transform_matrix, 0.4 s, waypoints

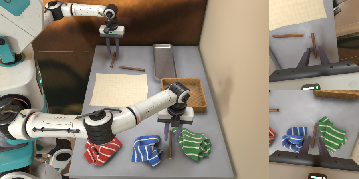R 605 -330 52, 0 0 -100, 91 -41 0, 32. L 539 328 51, -1 0 -100, -91 42 1, 36. Base. Camera 249 -898 938, 24 69 -68, 95 -32 0
right matrix: 0.409 0.913 -0.002 0.605 0.913 -0.409 0.000 -0.330 -0.001 -0.002 -1.000 0.052; gripper: 0.032
left matrix: -0.421 -0.907 -0.007 0.539 -0.907 0.421 -0.002 0.328 0.004 0.006 -1.000 0.051; gripper: 0.036
base: 0.000 0.000 0.000

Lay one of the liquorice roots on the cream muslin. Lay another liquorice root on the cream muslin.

right matrix: 0.407 0.913 -0.001 0.603 0.913 -0.407 0.001 -0.331 0.000 -0.001 -1.000 0.017
left matrix: -0.422 -0.906 -0.006 0.537 -0.906 0.422 -0.002 0.328 0.005 0.004 -1.000 0.016
